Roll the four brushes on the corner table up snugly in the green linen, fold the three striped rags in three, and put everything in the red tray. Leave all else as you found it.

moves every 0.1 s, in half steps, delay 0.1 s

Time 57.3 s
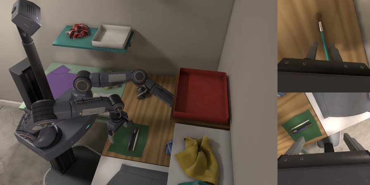C544 R464774454500600500446500416110e395693422 L573841526535591520579483441034e488757547

hold
hold
L500504500500500500497
L504514502
L505518501
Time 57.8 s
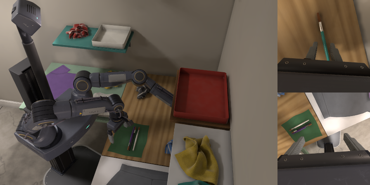C544 R464774454500600500446500416110e395693422 L574842526535591520579483441034e488757547

L504518500
L504516500
L504514502
L502508503
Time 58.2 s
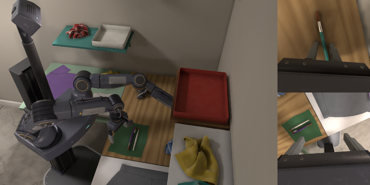C544 R464774454500600500446500416110e395693422 L575847526535591520579483441031e488762544

L498502501
hold
hold
L497500499500500500496
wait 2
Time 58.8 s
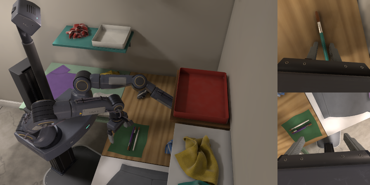C544 R464774454500600500446500416110e395693422 L576847527535591521579483441031e488764543

hold
hold
L497498499499500498496
hold
